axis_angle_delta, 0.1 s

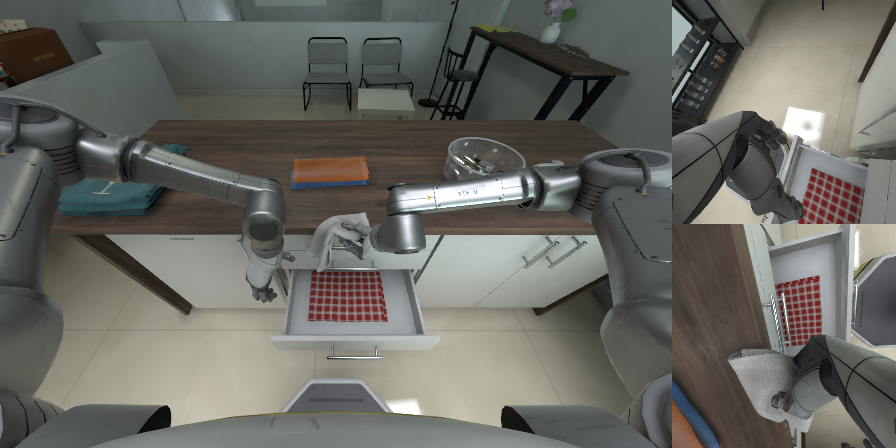R 558 -31 864, 70 68 -22, -16 -16 -97, 4, tips 16 37 135, 25 57 136, 3 56 137, -11 53 132. L 430 156 839, 37 -25 -89, 69 -57 45, 84, tips 10 -1 134, 25 -101 135, 7 -101 135, -12 -101 131. Base. Head 0 49. Camera 134 0 1379, 66 0 -75, 0 -100 0

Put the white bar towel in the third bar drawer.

right position: 0.0 0.0 0.0; rotation: 0.84 0.52 -0.14 0.1; gripper: 0.0; thumb: 0.6 4.5 -2.3; index: -0.5 -2.5 -1.3; middle: 0.3 -1.6 -0.9; ring: 0.0 -0.2 -0.1
left position: -0.1 -0.5 -0.7; rotation: -0.12 -0.19 0.97 9.8; gripper: 8.3; thumb: 0.0 -0.1 0.0; index: 0.0 0.1 0.0; middle: 0.0 0.0 0.0; ring: 0.0 0.0 0.0
base: 0.0 0.0 0.0
head: 0.1 0.0
